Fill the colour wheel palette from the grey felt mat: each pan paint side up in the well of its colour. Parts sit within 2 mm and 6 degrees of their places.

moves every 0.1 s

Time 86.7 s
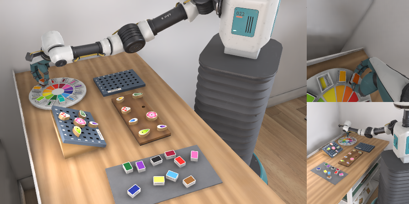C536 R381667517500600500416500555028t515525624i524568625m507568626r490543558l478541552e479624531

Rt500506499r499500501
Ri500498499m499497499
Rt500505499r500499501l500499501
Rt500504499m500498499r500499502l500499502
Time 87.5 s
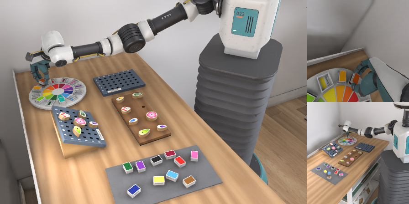C536 R381667517500600500416500555028t515525624i524569625m506568626r490542560l479540554e479624531

Ri499496499m500495498r500501497
Rt500507498i500496499l500501498
R503497501t500505499i500497499m499496499
Rr500500501l501500500
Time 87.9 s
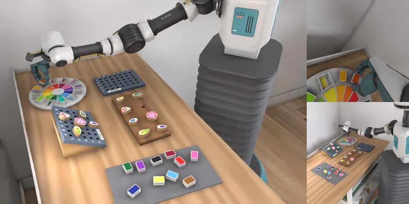C536 R381667517500600500416500555028t515525624i524568625m506568625r490542557l478541552e479624532

Rt500507499
hold
R502499501500498500500
R502501501500497500500
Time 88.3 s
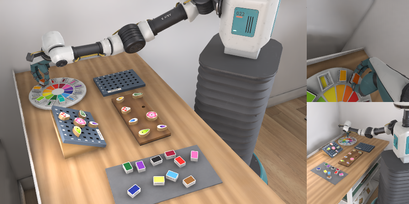C536 R381667517500600500415500553028t515525624i524568625m506568626r490542559l479541553e479624532

R502502501
R502501501500499500500t500506499l500500501
R503501501m500497499
Rt500505499i500498500r500499501l500499501
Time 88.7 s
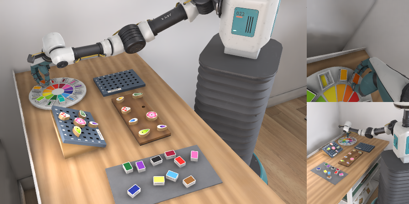C536 R381669517500600500415500552028t515525625i524568625m506568626r490542559l478541553e479625533

hold
R502498501
Rr500500501l501500501
Rm500498499
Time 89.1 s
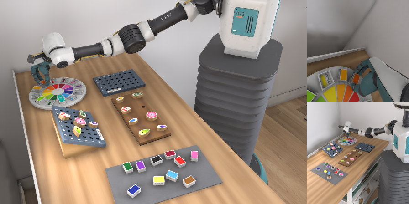C536 R381669517500600500415500552029t515525625i524569625m506568626r490541560l479540554e479625532

Rt500504499
Rt500502500i500499500m500499500
Rt500500501i500499500m500499500r500500499l500500499
Rt500498500i500502500m500502500
